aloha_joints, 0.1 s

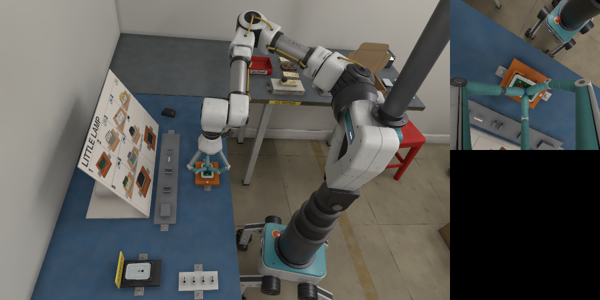R joints 104 29 -108 126 88 -74 -7, 456 -13 14, 0 0 -100, -22 97 0, 6, tips 0 -9 164, 8 5 165, -9 5 166. Torso joints 292. Base. Camera 394 627 864, 1 -67 -74, -98 -15 12
[1.807, 0.503, -1.889, 2.202, 1.534, -1.298, -0.114, 0.03, 0.000, -0.009, 0.164, 0.008, 0.005, 0.165, -0.009, 0.005, 0.166, 0.292, 0.000, 0.000, 0.000]

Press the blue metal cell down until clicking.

[1.811, 0.503, -1.884, 2.205, 1.543, -1.303, -0.116, 0.16, 0.000, -0.023, 0.168, 0.018, 0.010, 0.167, -0.019, 0.011, 0.168, 0.292, 0.000, 0.000, 0.000]
